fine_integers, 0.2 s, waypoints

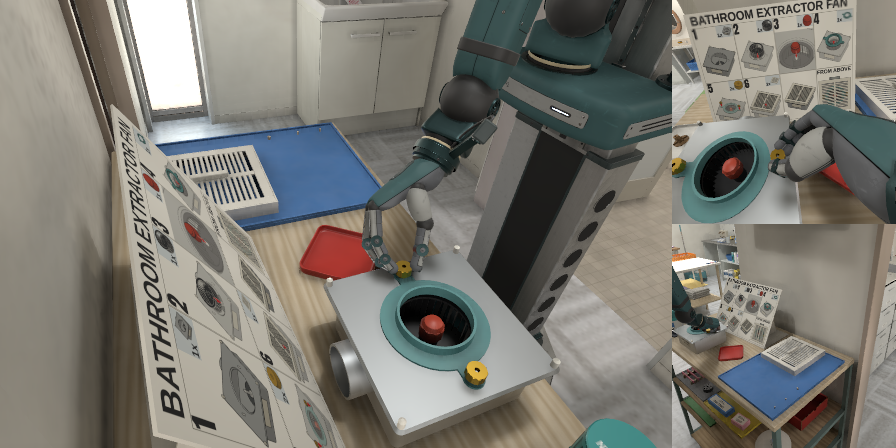R 558 235 102, 18 66 -72, 88 -44 -18, 16, tips 14 30 125, 21 60 125, 4 61 125. Base. Camera 837 544 496, -38 -67 -64, -89 45 5
55776,23547,10197,-21830,-12459,-7135,1563,1438,3002,12463,2080,6022,12494,415,6108,12480,0,0,0

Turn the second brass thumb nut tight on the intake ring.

55680,23612,10084,-21850,-12716,-6899,27,1638,4102,12163,2080,5522,12294,406,5733,12403,-4,0,-1
